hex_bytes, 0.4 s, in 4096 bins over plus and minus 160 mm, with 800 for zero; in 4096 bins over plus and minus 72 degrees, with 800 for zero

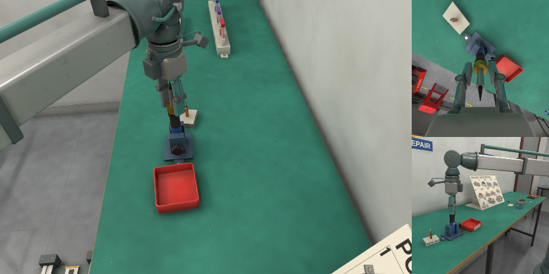R -96 467 613, 0 100 0, 69 0 -72, 35. Camera 604, -3 68 73, 100 5 0

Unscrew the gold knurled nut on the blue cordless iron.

800800800804800D37A2B
